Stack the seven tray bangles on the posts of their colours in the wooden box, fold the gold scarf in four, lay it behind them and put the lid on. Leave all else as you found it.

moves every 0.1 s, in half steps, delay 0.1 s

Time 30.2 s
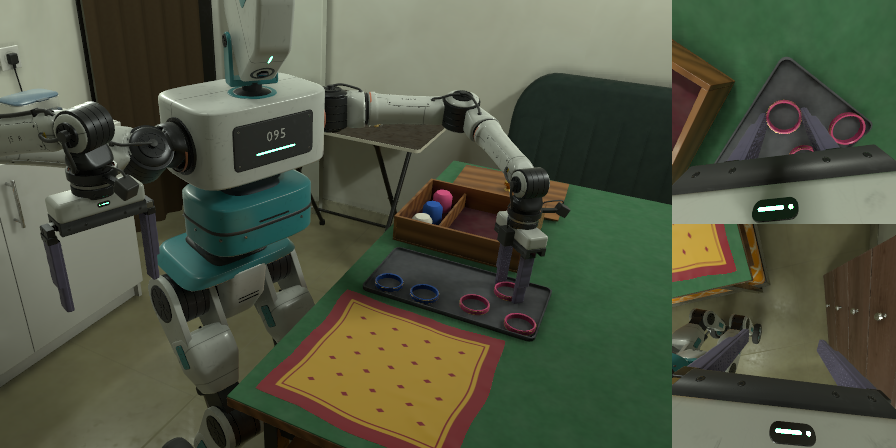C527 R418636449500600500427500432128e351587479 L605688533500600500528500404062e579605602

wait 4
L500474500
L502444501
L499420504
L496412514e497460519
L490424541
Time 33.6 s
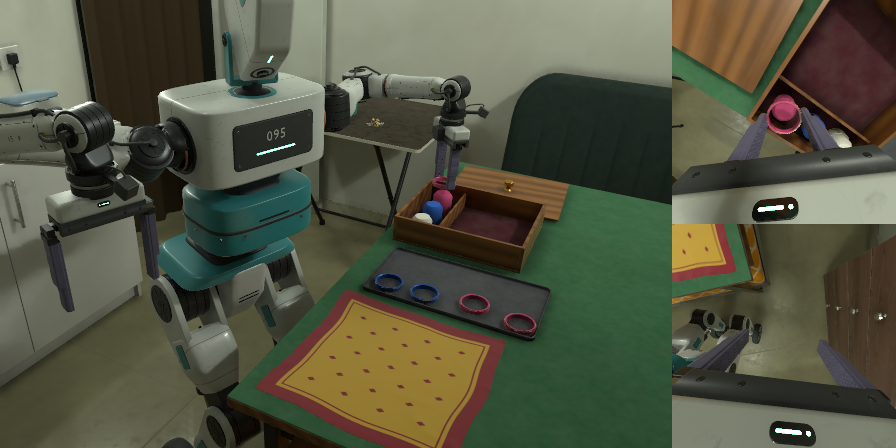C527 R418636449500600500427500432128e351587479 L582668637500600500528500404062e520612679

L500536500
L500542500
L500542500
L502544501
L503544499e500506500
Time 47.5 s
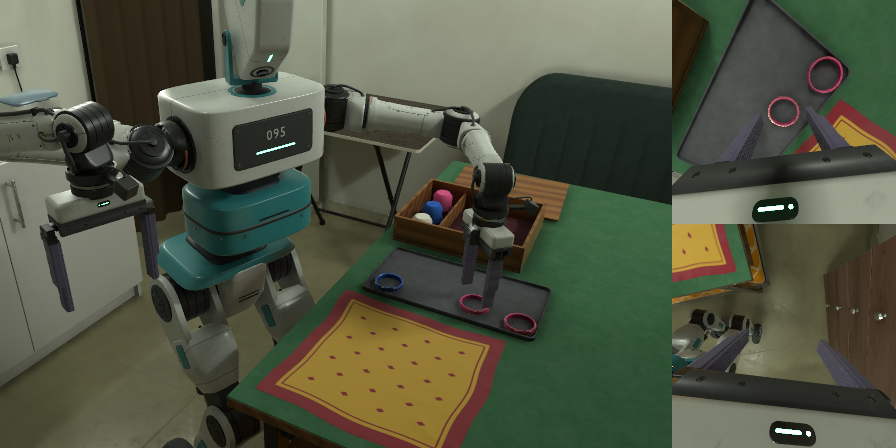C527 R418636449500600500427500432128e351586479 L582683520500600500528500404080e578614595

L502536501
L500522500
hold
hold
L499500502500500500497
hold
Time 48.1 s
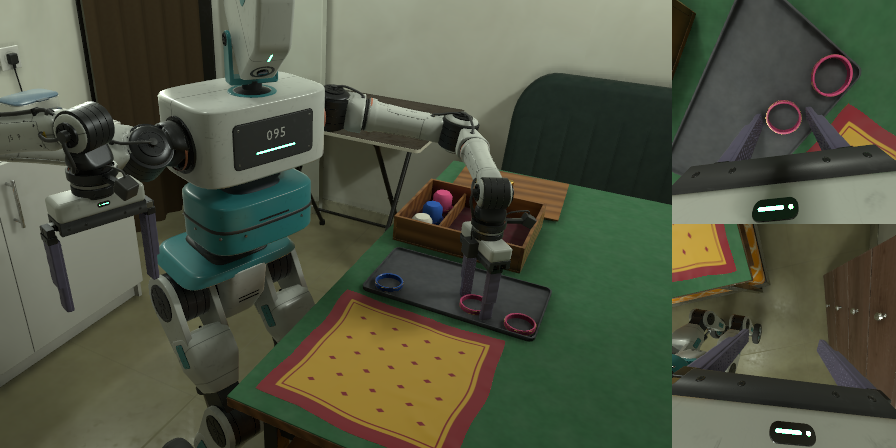C527 R418636449500600500427500432128e351586479 L583688520500600500528500404080e578616595

L500500500
hold
hold
L500500500500500500497
hold
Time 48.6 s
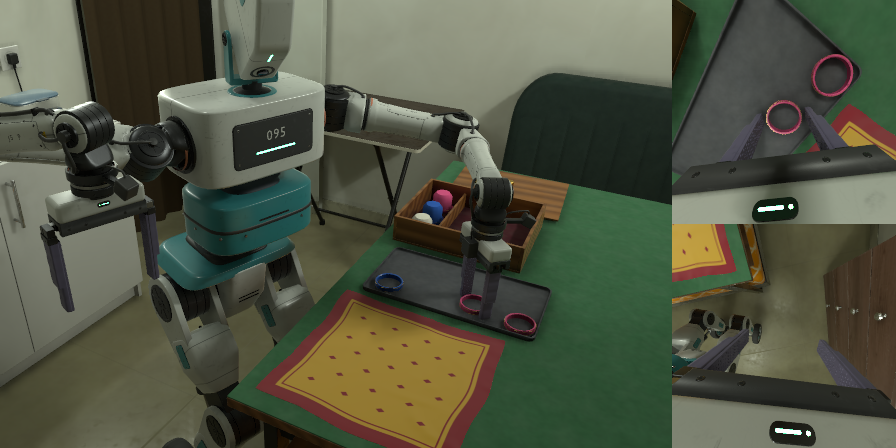C527 R418636449500600500427500432128e351586479 L583688520500600500528500404074e578616595

L500500500500500500497
hold
L500500500500500500497
hold
L500500500500500500497
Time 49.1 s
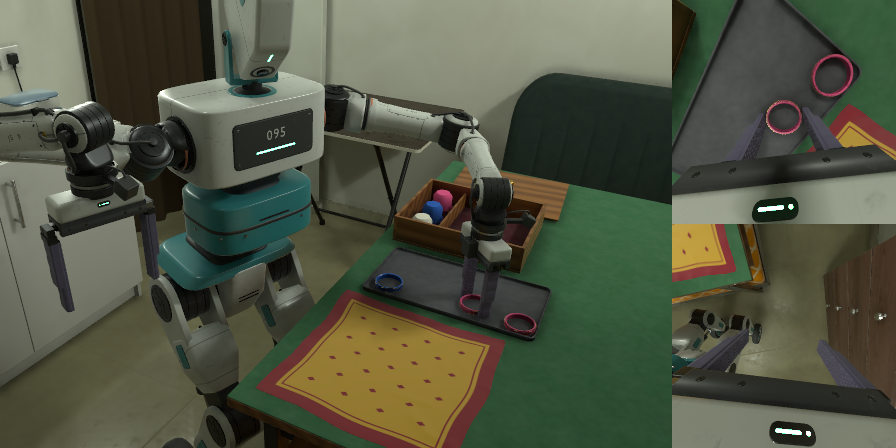C527 R418636449500600500427500432128e351586479 L583688520500600500528500404068e578616595

hold
L500500500500500500497
hold
L500500500500500500497
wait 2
L500472500
L500444500
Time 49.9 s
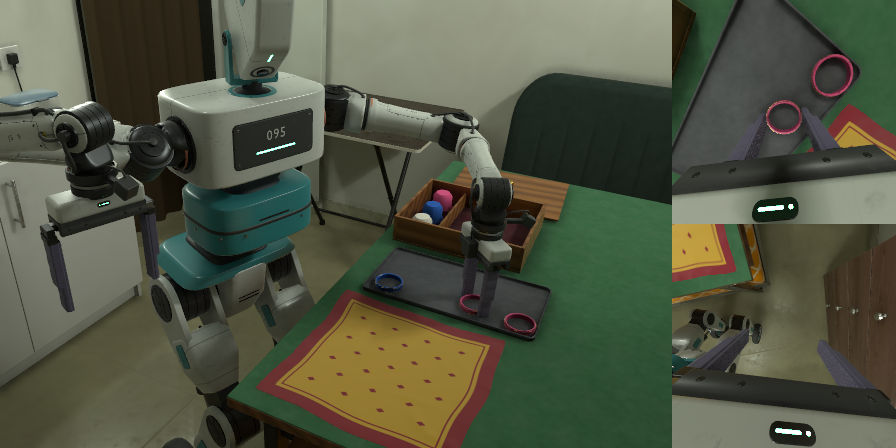C527 R418636449500600500427500432128e351586479 L583688520500600500528500404064e578616595

L499420504
L500412514
L502424542e505464539
L501448572
L500476591
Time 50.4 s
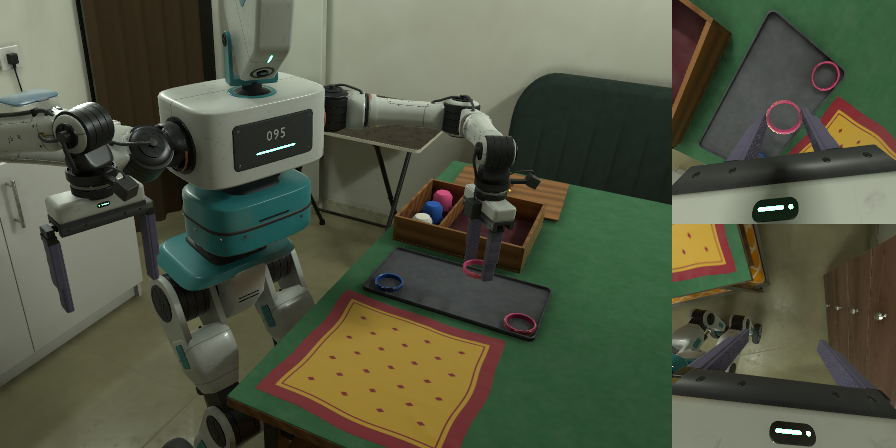C527 R418636449500600500427500432128e351586479 L583667526500600499528499404063e579608600

L498494599
L498504602
L499504600
L501504601
L500504603
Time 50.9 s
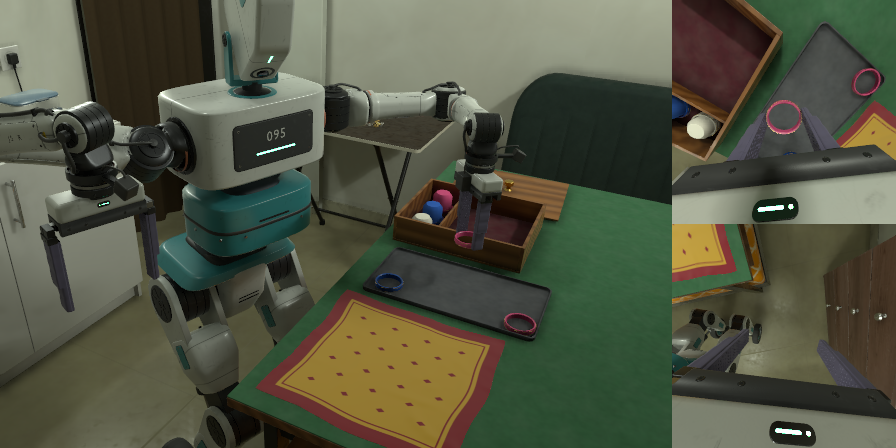C527 R418636449500600500427500432128e351586479 L583666554500600499528499404063e576607626

L498504602
L499504600
L499502600
L499502600
L501504601
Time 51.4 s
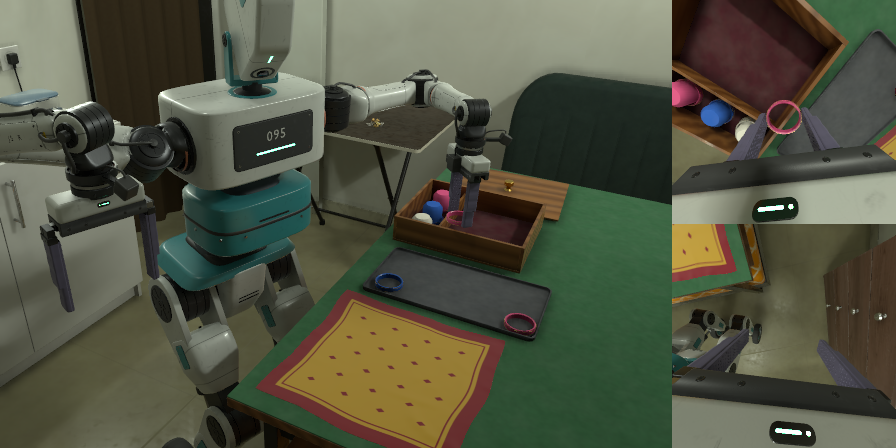C527 R418636449500600500427500432128e351586479 L582666582500600499528499404063e562606652

L501504601e430498567
L498502602
L499502600
L499504600
L499504600e426500537
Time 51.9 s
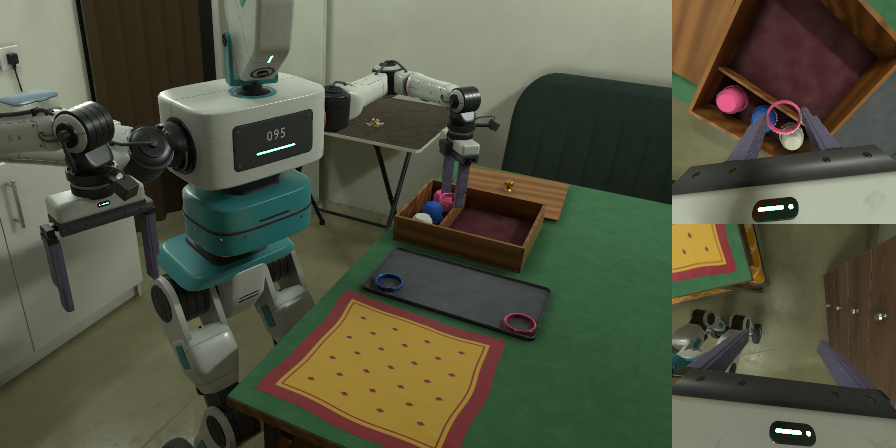C527 R418636449500600500427500432128e351586479 L582667613500600499528499404063e536604673

L499502600e431504529
L502502597
L501502579
L499502557
L499502531
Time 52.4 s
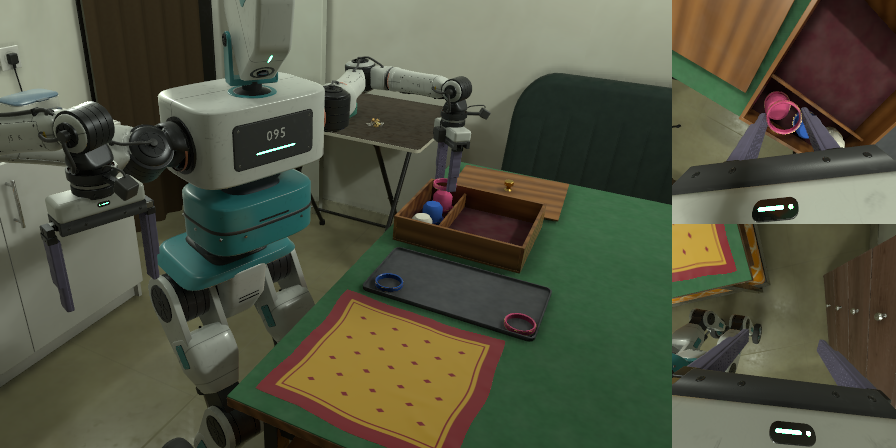C527 R418636449500600500427500432128e351586479 L582668636500600499528499404063e520604679

hold
L500500500503498499500
hold
hold
hold
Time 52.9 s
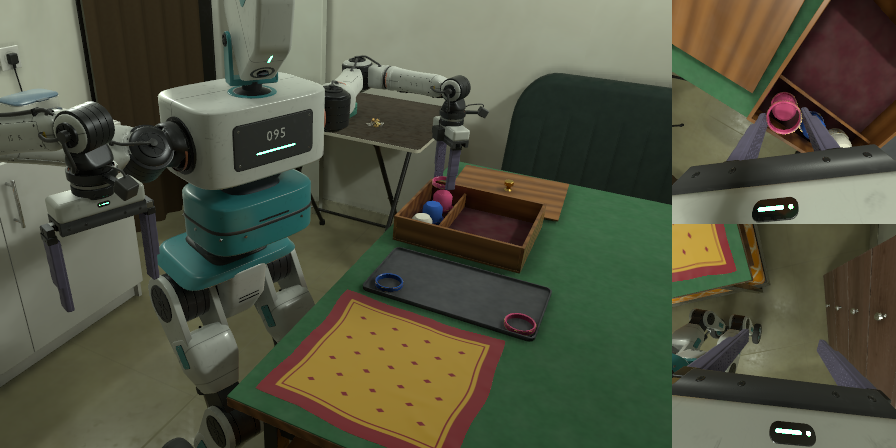C527 R418636449500600500427500432128e351586479 L582668637500600500529500404063e520604679

L503520499
L506540499
L503548499e502512501
L500548500e499512502
L500546500
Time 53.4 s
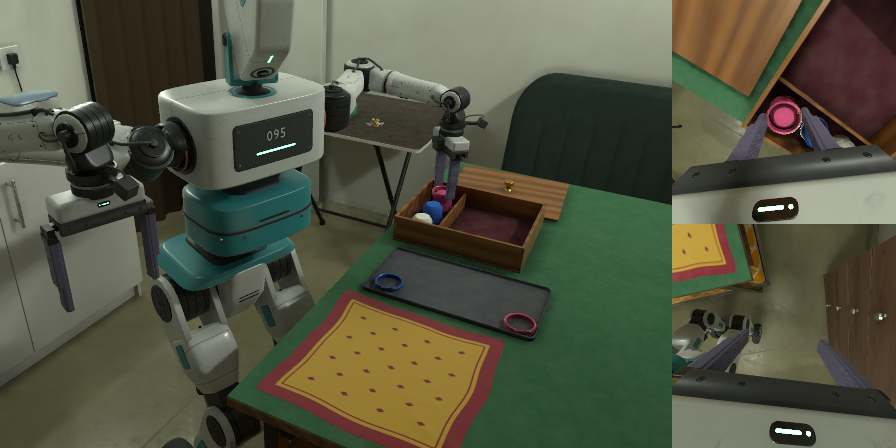C527 R418636449500600500427500432128e351586479 L583677637500600500529500404063e520605679

L500540500500502500505
L500524500
hold
hold
hold
hold
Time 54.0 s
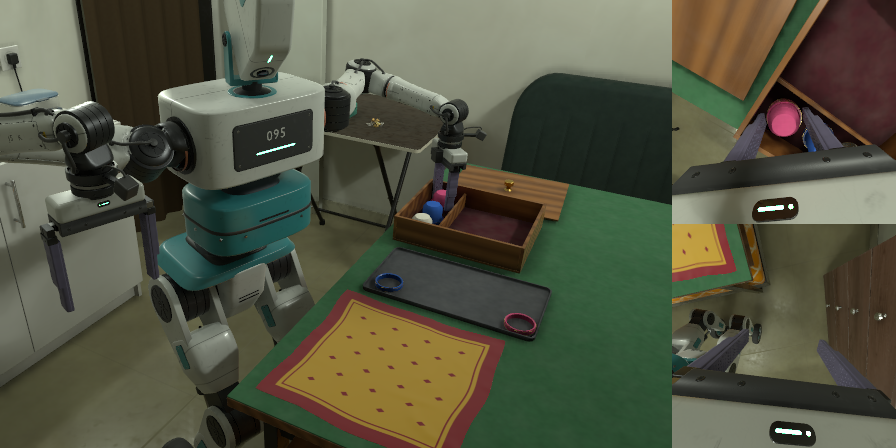C527 R418636449500600500427500432128e351586479 L583684637500600500528500404068e521605679

L500472500
L500444500
L498422496e494498501
L493412488e500502500
L480430461500498500500
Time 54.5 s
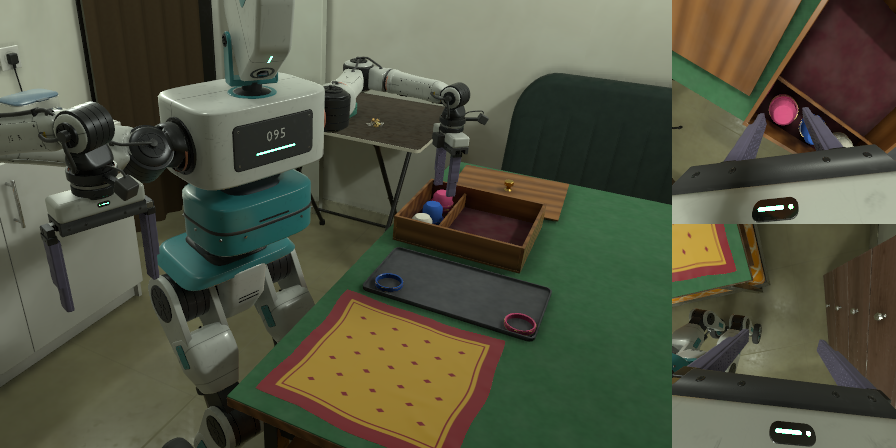C527 R418636449500600500427500432128e351586479 L582670637500600500528500404068e520605679

L469458430
L461484413501498503500
L459498409499496502500e546504485
L457504408
L457504408499498502500
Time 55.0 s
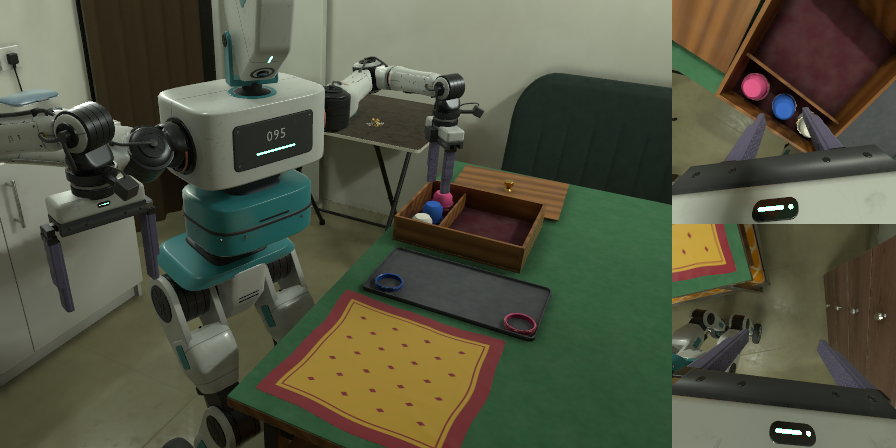C527 R418636449500600500427500432128e351586479 L573662616501600500531500405068e528604677

L457504408499498502500
L456504407499498502500
L456504407497496501500
L457504408
L457504408499498502500
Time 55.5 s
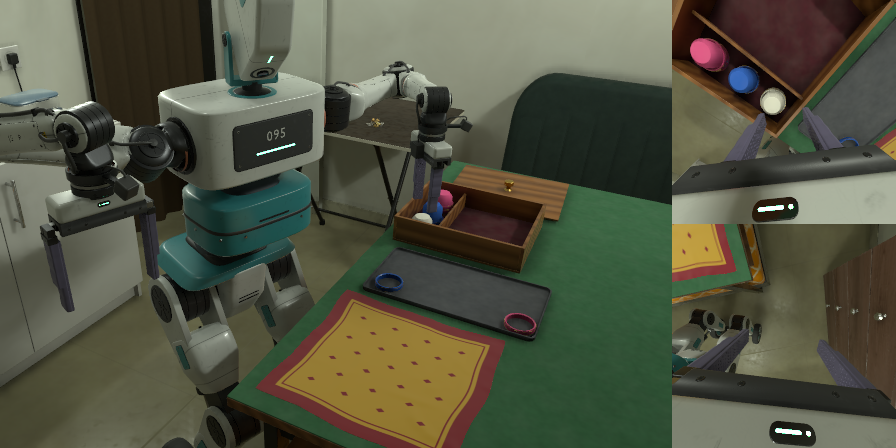C527 R418636449500600500427500432128e351586479 L561663590500600500533500406068e548604666

L457504408499498502500
L457504408
L459504409498496499500e570508388
L457504408e559504381
L458504406499498502500e545504379
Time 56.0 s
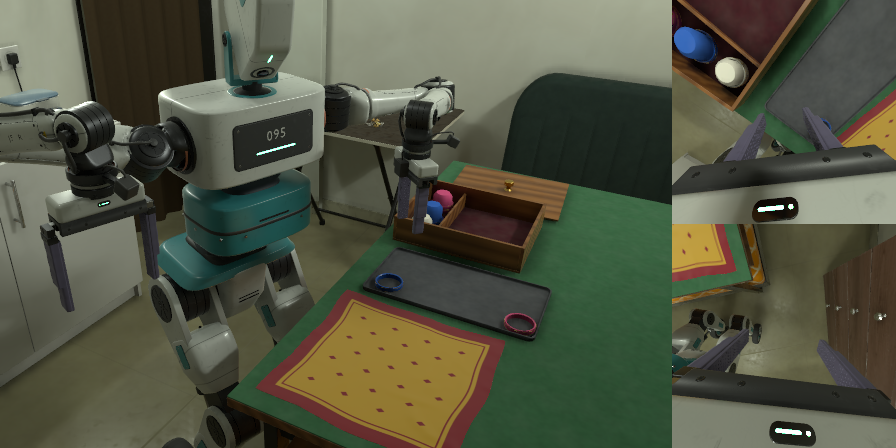C527 R418636449500600500427500432128e351586479 L548665562501600501535500406068e574607631

L457506408499498502500e532504378
L460512412497496501500
L467532426
L476554446
L486558470
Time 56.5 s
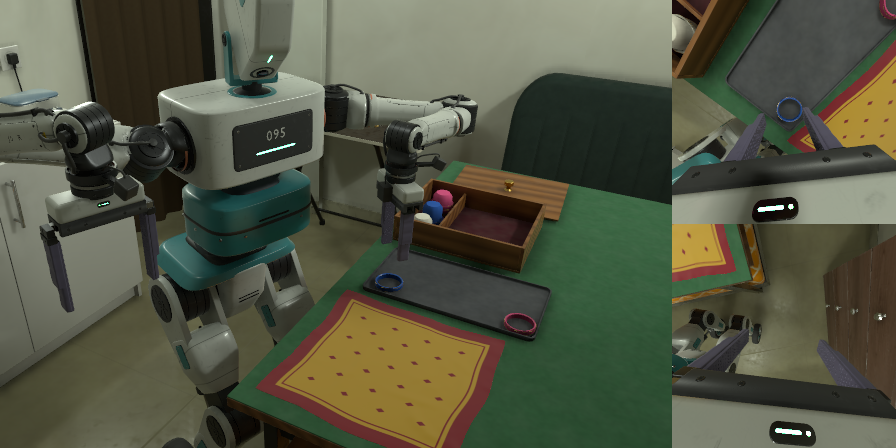C527 R418636449500600500427500432128e351586479 L539670541500600501537500407068e579609606

L495552490
L498532499
hold
hold
L502498501500500500500
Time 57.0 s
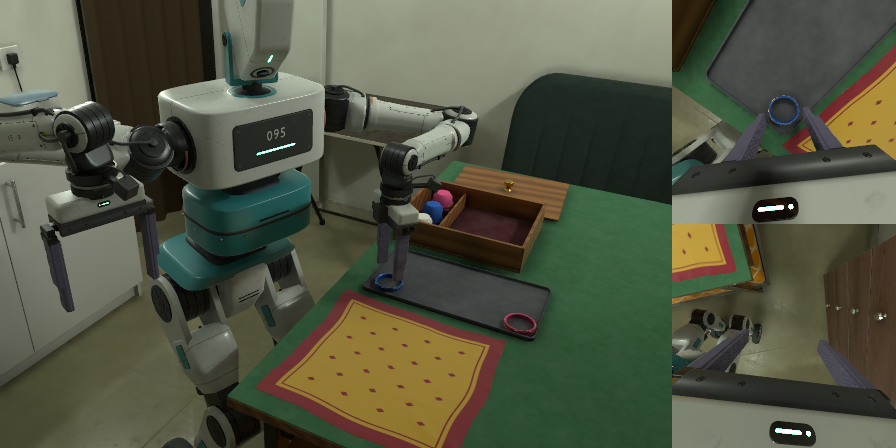C527 R418636449500600500427500432128e351586479 L537679539500600500537500407068e579615602

hold
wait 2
L500520500
L502538501
L502542501
L502536501
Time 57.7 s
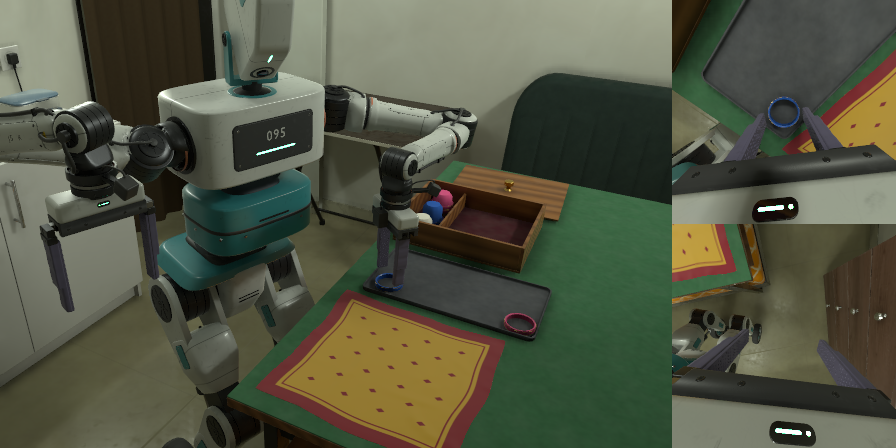C527 R418636449500600500427500432128e351586479 L538683539500600500537500407068e578617602

L500522500
hold
hold
L500500500500500500497
hold
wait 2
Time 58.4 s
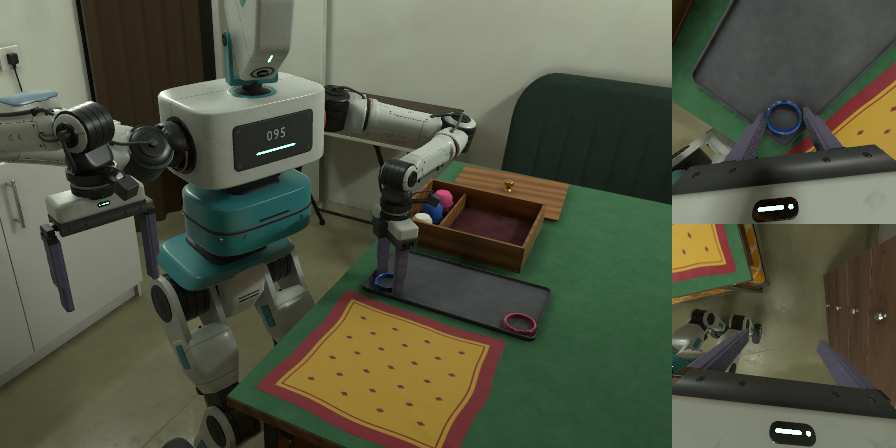C527 R418636449500600500427500432128e351586479 L538688539500600500537500407066e578619602

L500498500500500500497
hold
L500500500500500500497
hold
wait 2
L500472500
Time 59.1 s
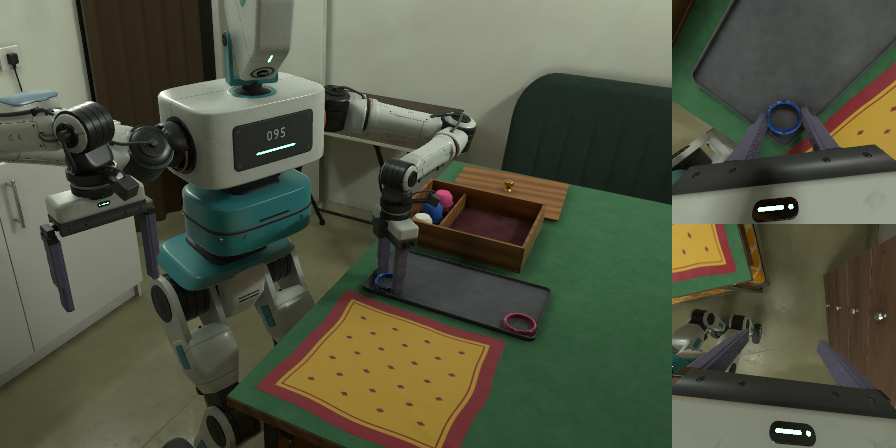C527 R418636449500600500427500432128e351586479 L538688539500600500537500407063e578619602

L500442500
L501420506
L506410516e506452516
L519426544
L531452570502502501500
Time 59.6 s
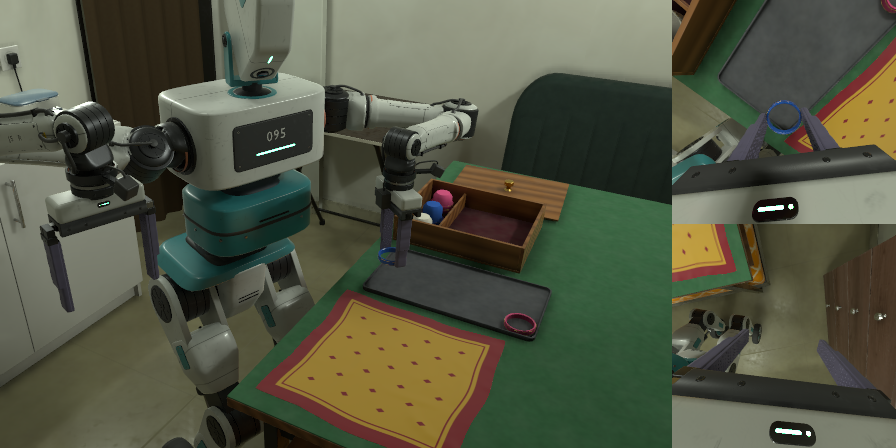C527 R418636449500600500427500432128e351586479 L539670542500600499537499407063e579611604

L539478587502504501500
L540498593500504500500
L542506594500504500500
L542506594503504499500
L542504594
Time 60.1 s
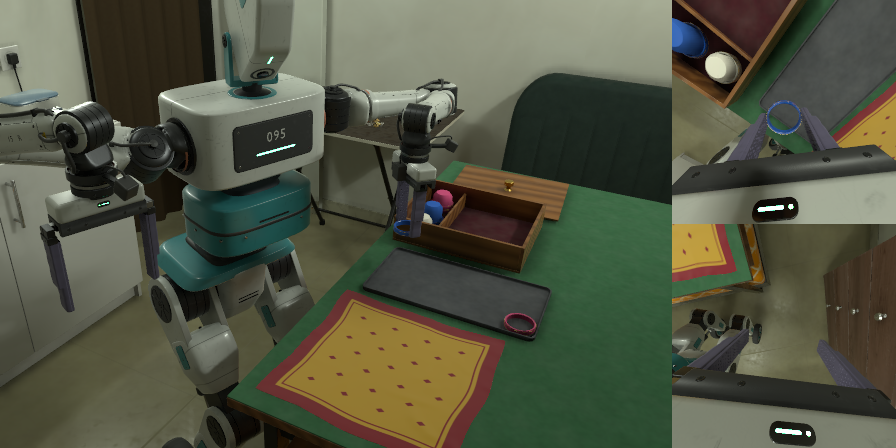C527 R418636449500600500427500432128e351587479 L550666566500600499534499406063e572608635

L544504593503502499500
L543504595502504501500
L540504596500504500500
L540504596501504498500
L542504594e412494558
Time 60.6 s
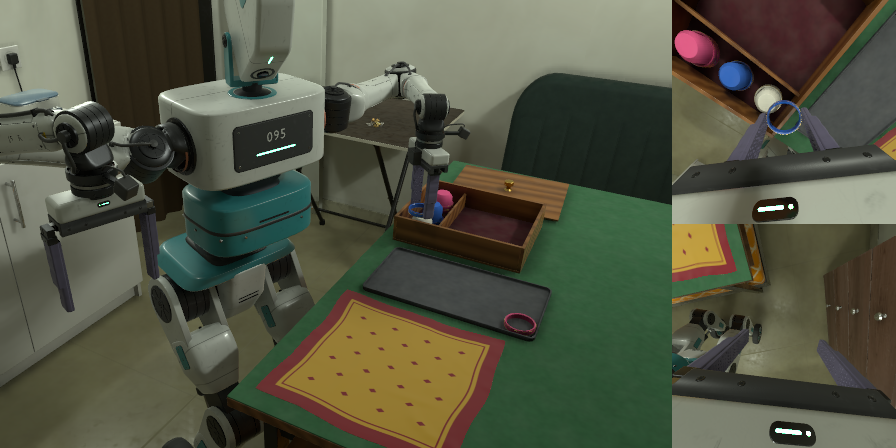C527 R418636449500600500427500432128e351587479 L561667593499600499531499405063e549604665

L542504594503504499500e421500544
L539504590e430498533
L533504574e446496524
L524502554501502498500e466500511
L515500529e485502505
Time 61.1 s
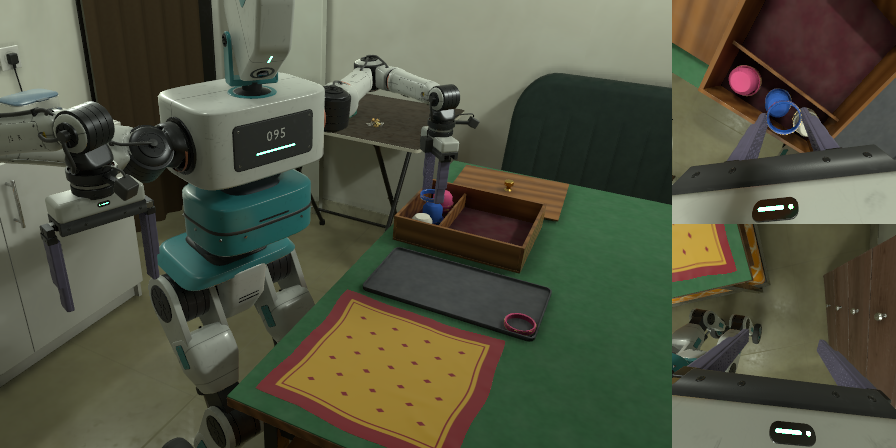C527 R418636449500600500427500432128e351586479 L572668617500600499528499404063e526603677

L503500509e494498501
hold
hold
hold
hold
L501520498
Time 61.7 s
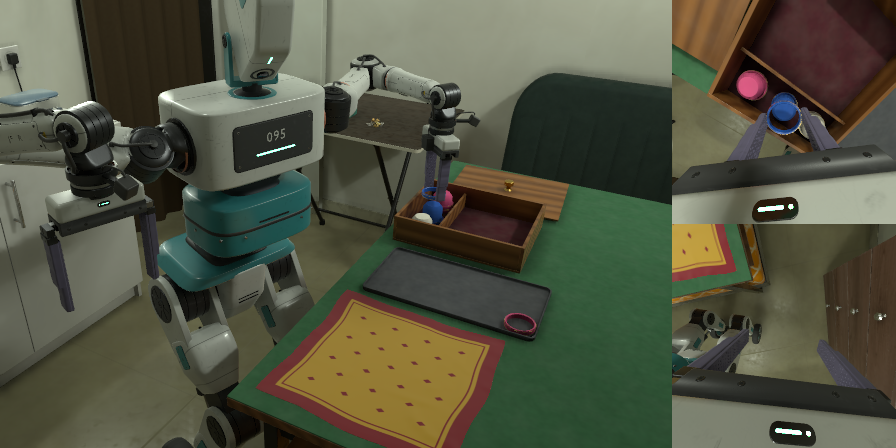C527 R418636449500600500427500432128e351587479 L572668618500600500528500404063e525602677

L503540499
L502548501
L500548500
L500546500
L502540501500500500506
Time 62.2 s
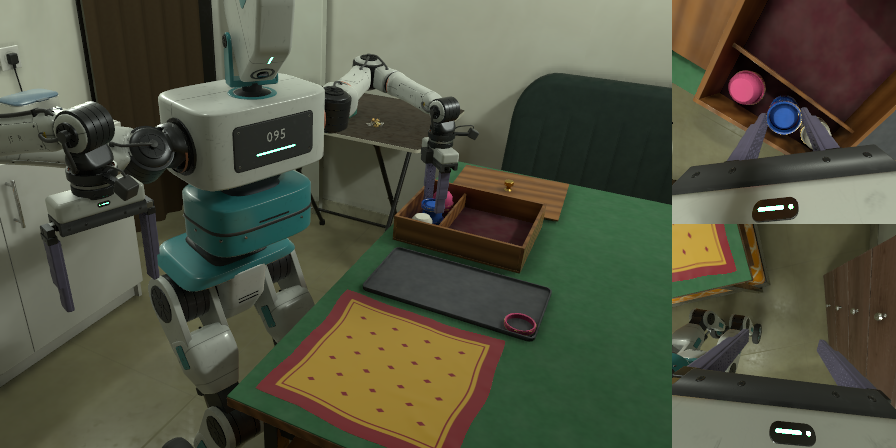C527 R418636449500600500427500432128e351587479 L573678618500600500528500404063e527602677

L500524500e507506497
hold
hold
hold
hold
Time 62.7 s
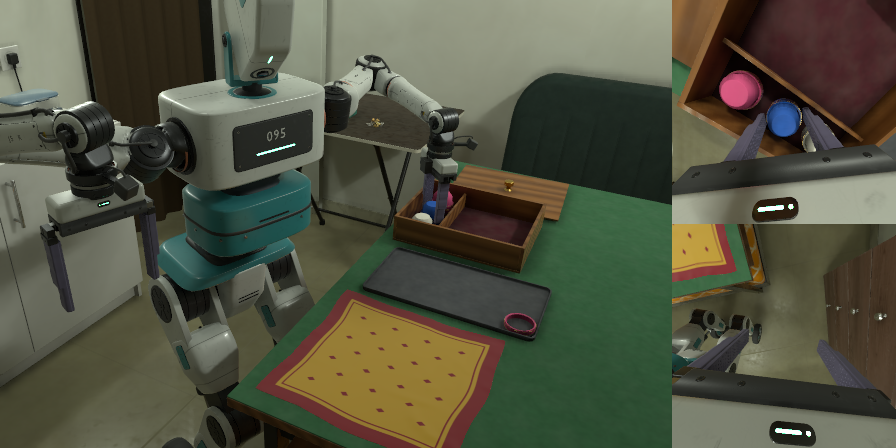C527 R418636449500600500427500432128e351586479 L573684618500600500528500404069e528602677

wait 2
L500474500
L500444500
L502422497
L504414486e511506498
L511430457e551512481
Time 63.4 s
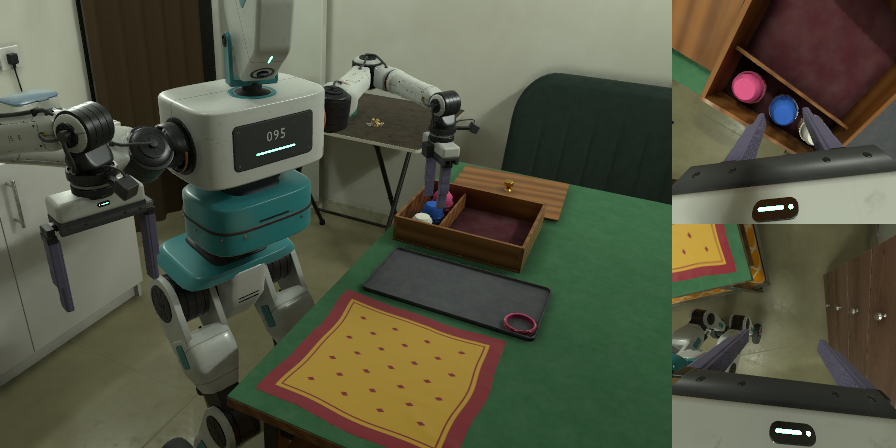C527 R418636449500600500427500432128e351586479 L573670618500600500528500404069e526602677

L519458427502502501504
L524484408
L524498404
L526502402
L526504402
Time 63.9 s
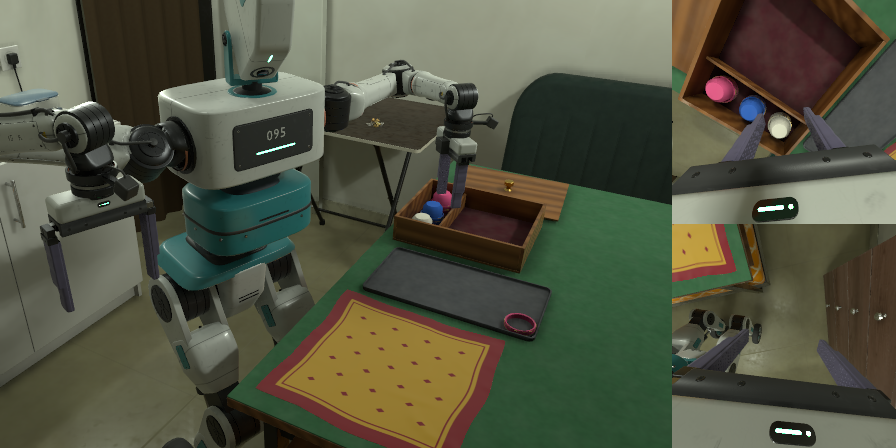C527 R418636449500600500427500432128e351586479 L579662596500600501528501404073e548603666

L526504402
L526504402498502499500
L526504402
L526504402
L527502403
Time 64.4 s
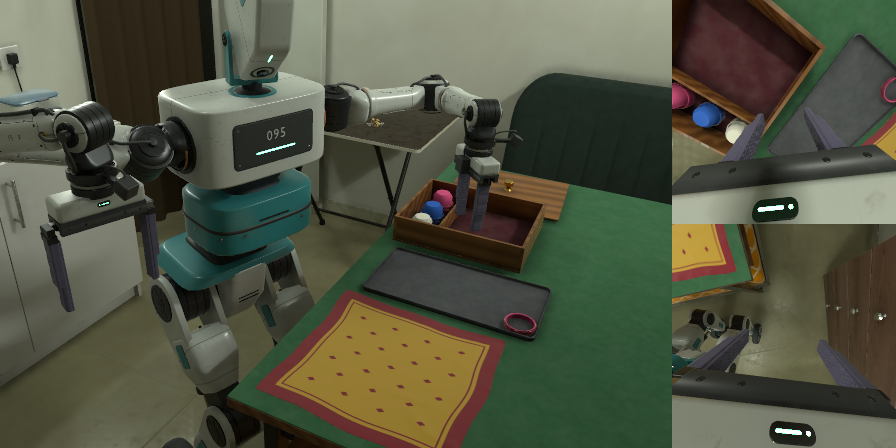C527 R418636449500600500427500432128e351586479 L586664568500600501527501404073e569607643

L526502402e536502411
L526502402498502499500
L526502402
L526504402
L527504403
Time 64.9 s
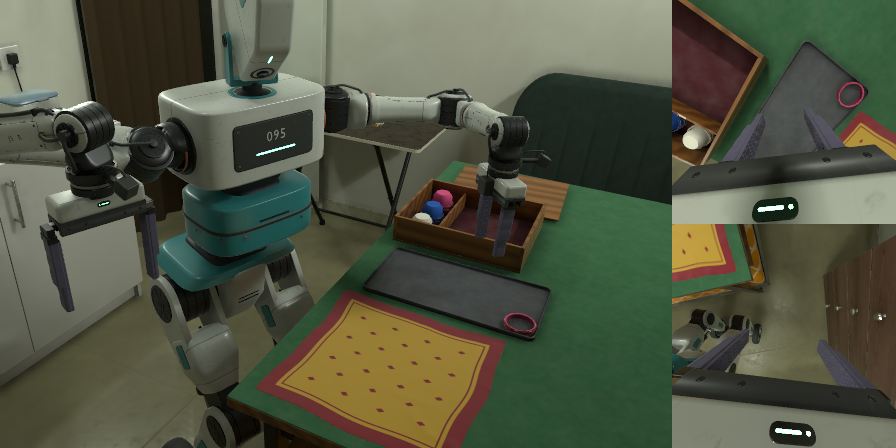C527 R418636449500600500427500432128e351586479 L593664541499600501526501403073e578609616

L527504403
L527504403
L527506403497502498500
L526512405
L522532422
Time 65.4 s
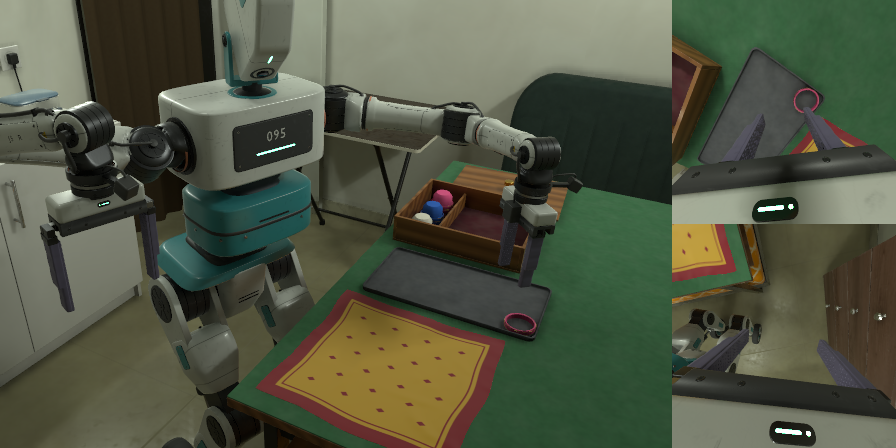C527 R418636449500600500427500432128e351586479 L600666514499600501525501403073e577608587

L518552443
L512560470
L507552490
L506530499
hold
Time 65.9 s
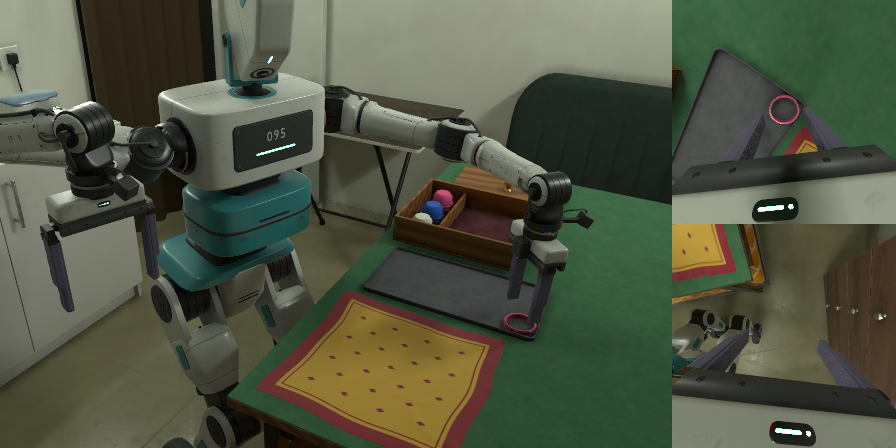C527 R418636449500600500427500432128e351586479 L603679503499600500525500403073e572612571

hold
hold
hold
L500516500
L500530500
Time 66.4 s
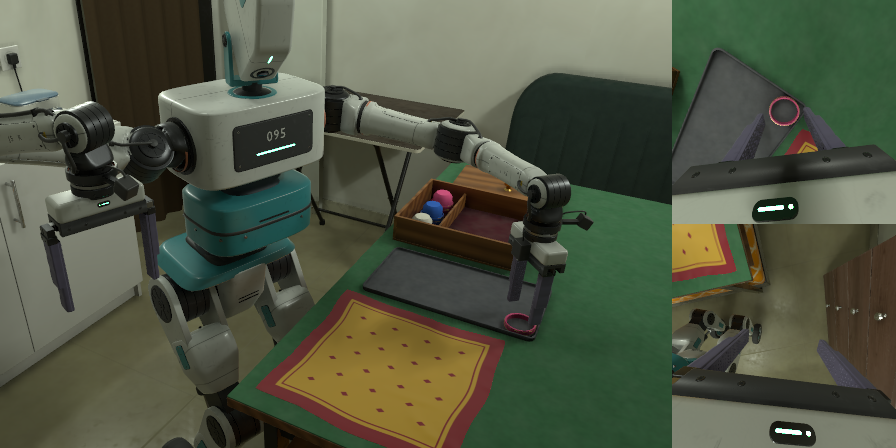C527 R418636449500600500427500432128e351586479 L603680503500600500525500403073e572613572

L500534500
L500530500
L497518508
L496506517
L496502521
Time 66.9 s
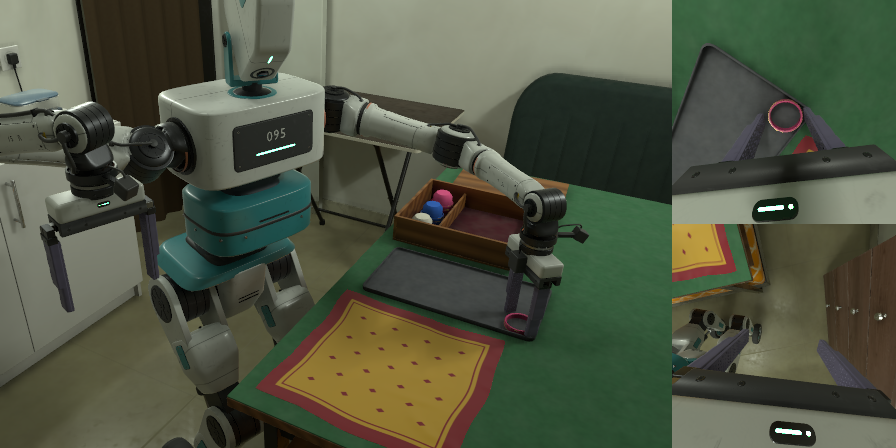C527 R418636449500600500427500432128e351586479 L603687505500600500525500403073e573617574

L495502518
L496506509
L498510503
hold
hold
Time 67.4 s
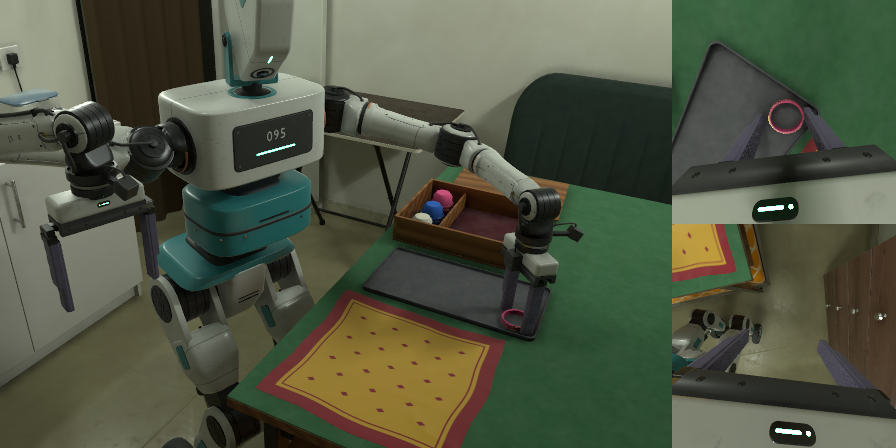C527 R418636449500600500427500432128e351586479 L602688508500600500525500403073e574618577

L500500500500500500497
hold
hold
hold
L500500500500500500497
hold
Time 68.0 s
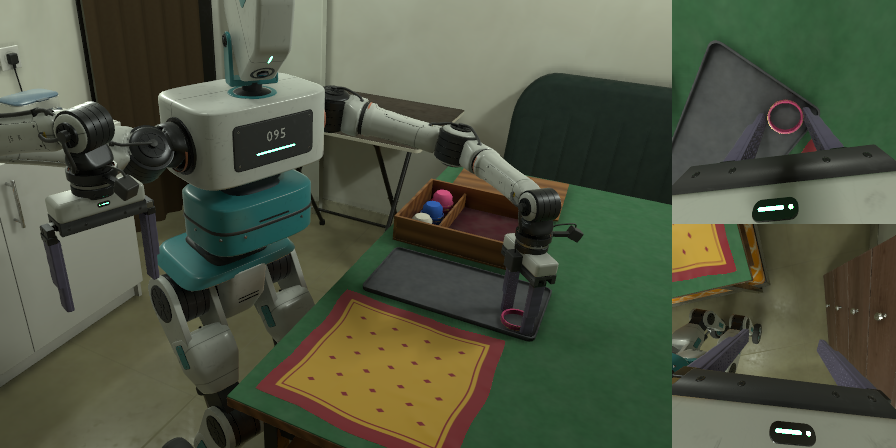C527 R418636449500600500427500432128e351586479 L602688508500600500525500403067e574618577

L500500500500500500497
hold
L500500500500500500497
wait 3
L500472500
L500444500
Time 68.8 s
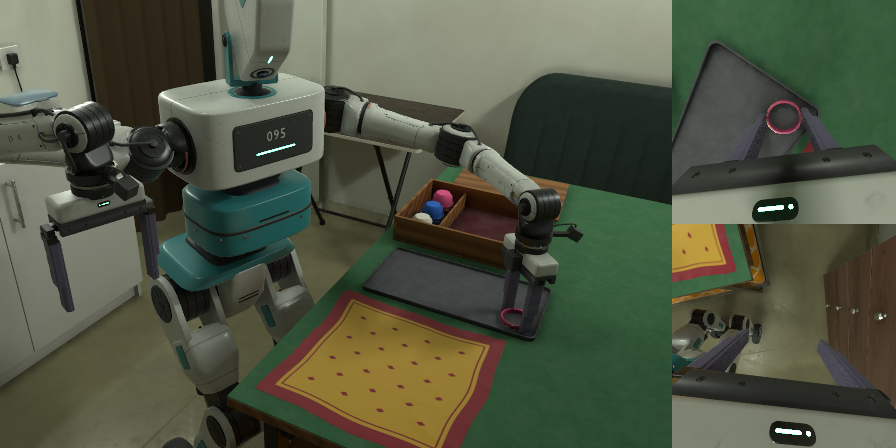C527 R418636449500600500427500432128e351586479 L602688508500600500525500403063e574618577

L499418504
L497410515
L495424544
L488450573
L487476594
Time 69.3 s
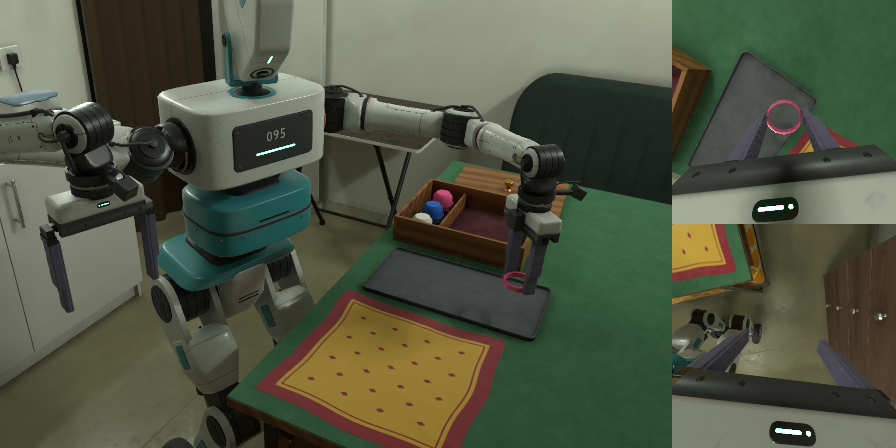C527 R418636449500600500427500432128e351586479 L601666517501600499525499403063e578609588

L485496600502500501500
L484504602
L486506603
L486504603502498501500
L483504603
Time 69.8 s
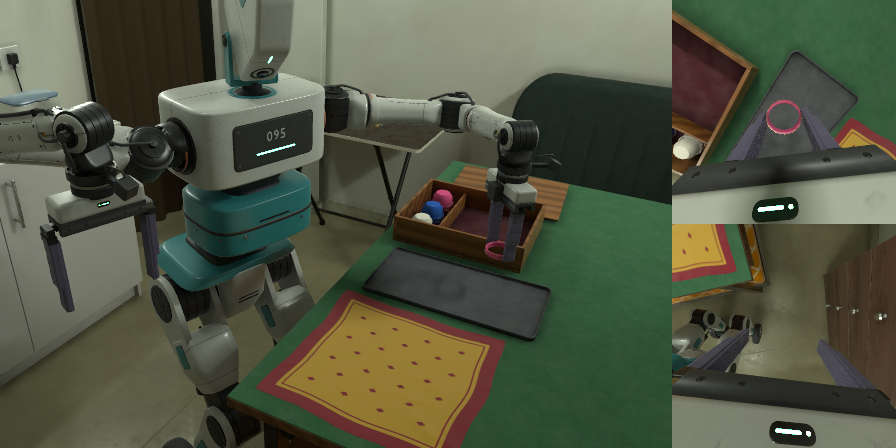C527 R418636449500600500427500432128e351586479 L597666545501600499526499403063e578609617

L483504603
L484504602
L484506602
L486504603501498503500
L486504603
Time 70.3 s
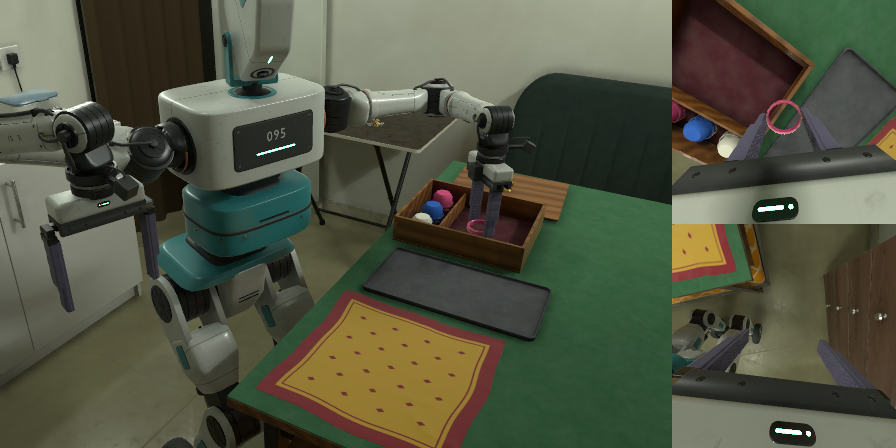C527 R418636449500600500427500432128e351586479 L592666570501600500526499404063e571608639

L485504600
L485502600
L484502602
L484504602e423486567
L485504600e421490559
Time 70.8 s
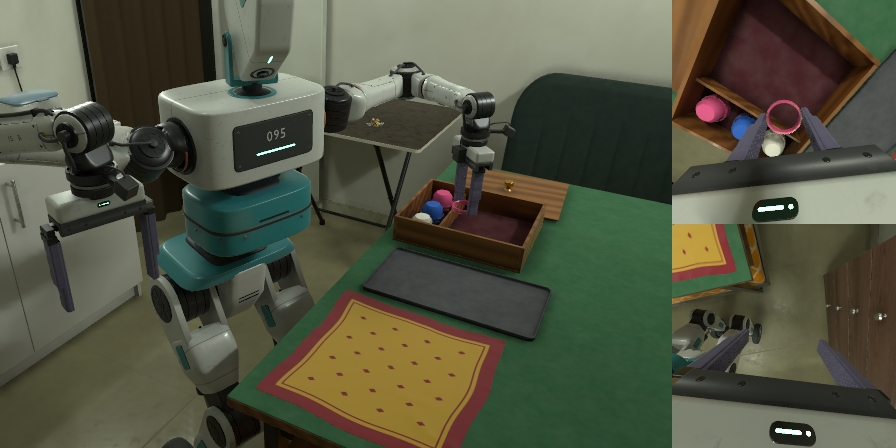C527 R418636449500600500427500432128e351587479 L588667602500600499527499404063e548603666

L487502601502498501500e423492548
L485502600e418490545
L485502600e422492535
L486502596e427494529
L488502581e443494518
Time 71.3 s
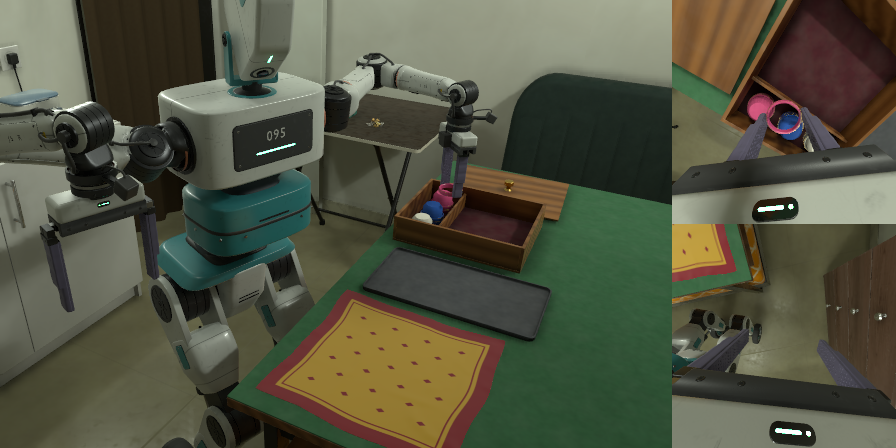C527 R418636449500600500427500432128e351586479 L584668629500600499528499404063e525601677

L492502559e459498512
L496500531
L499500509
hold
hold
hold
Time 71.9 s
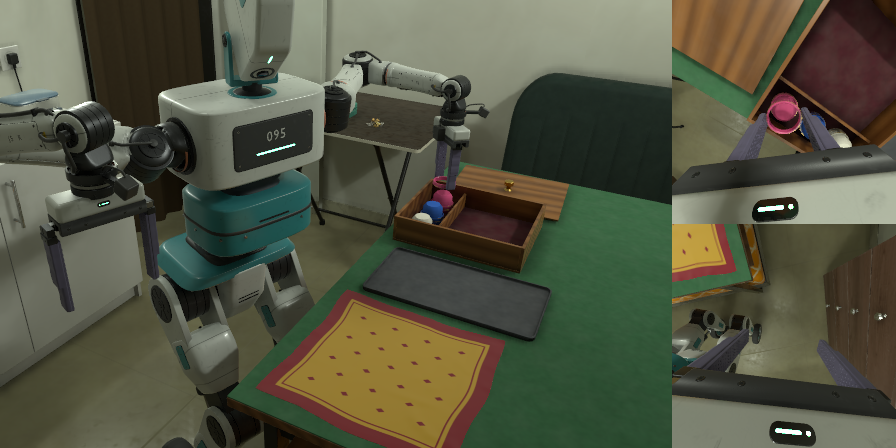C527 R418636449500600500427500432128e351586479 L582668637500600500528500404063e520600679

L500516500
L500532500
L500538500
L500540500
L502538501
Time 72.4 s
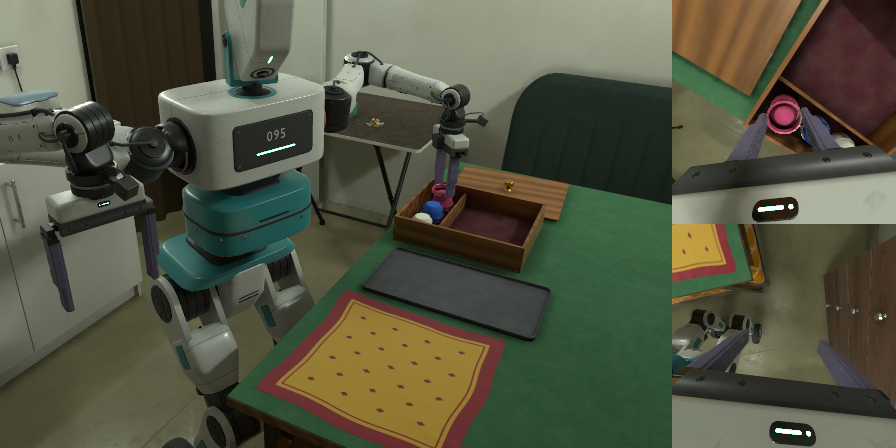C527 R418636449500600500427500432128e351586479 L582675637500600500528500404063e520600679

L502532501500498500505
L500518500
hold
L500500500
hold
